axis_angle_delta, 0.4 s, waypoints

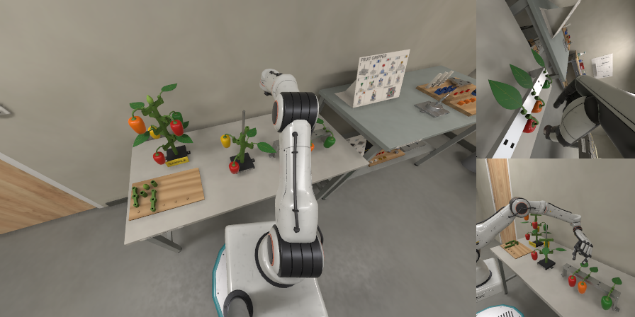R 641 -242 215, -54 -17 -82, 16 -98 9, 31, tips 21 30 177, 22 103 178, 9 62 105, -14 57 94, -30 56 84. Base. Camera 16 149 802, 60 -6 -80, -9 -100 0

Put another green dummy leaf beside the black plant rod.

position: 3.4 -6.4 -4.6; rotation: 0.44 0.10 0.89 4.7; gripper: 2.1; thumb: 0.0 0.6 0.0; index: 0.0 -0.4 0.0; middle: 0.0 0.0 0.0; ring: 0.0 0.0 0.0; little: 0.0 0.1 0.0
base: 0.0 0.0 0.0
